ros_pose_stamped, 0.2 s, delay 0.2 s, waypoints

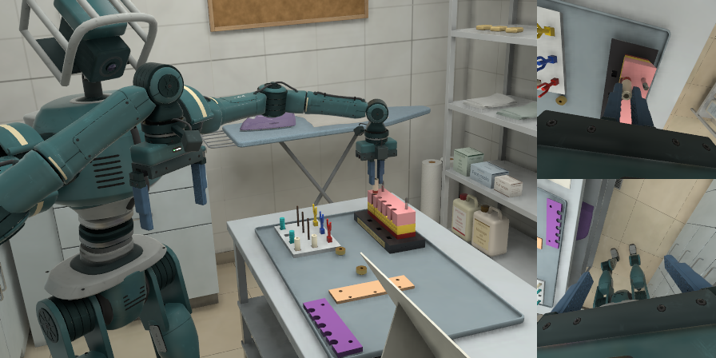R 396 -129 1229, 0 0 -100, 0 -100 0, 110. L 321 710 1002, -2 1 -100, 61 79 0, 15. Base. Camera 1064 -690 1573, -60 73 -33, 78 62 -6
right_pose: {position: {x: 0.3958, y: -0.1288, z: 1.2295}, orientation: {x: -1.000, y: 0.000, z: 0.000, w: 0.000}}
right_gripper: {position: 0.1100}
left_pose: {position: {x: 0.3205, y: 0.7102, z: 1.0016}, orientation: {x: -0.322, y: -0.947, z: -0.001, w: 0.011}}
left_gripper: {position: 0.0146}
base: {forward: 0.0000, left: 0.0000, turn_left: 0.000}

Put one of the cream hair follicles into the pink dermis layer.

right_pose: {position: {x: 0.3963, y: -0.1283, z: 1.2302}, orientation: {x: -1.000, y: 0.000, z: 0.000, w: 0.000}}
left_pose: {position: {x: 0.3231, y: 0.7090, z: 0.9977}, orientation: {x: -0.320, y: -0.947, z: 0.000, w: 0.005}}
left_gripper: {position: 0.0087}
base: {forward: -0.0002, left: -0.0001, turn_left: 0.000}
